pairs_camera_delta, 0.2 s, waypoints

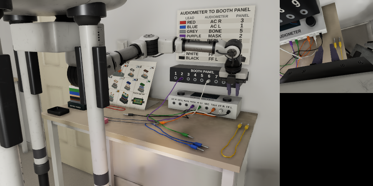R 435 -3 1063, 23 80 55, 84 13 -53, 23. Base. Camera 438, -1 -97 -26

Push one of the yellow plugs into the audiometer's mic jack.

position x=+31 y=+45 z=-22 rotation rx=+0.8 ry=+1.1 rz=-0.6
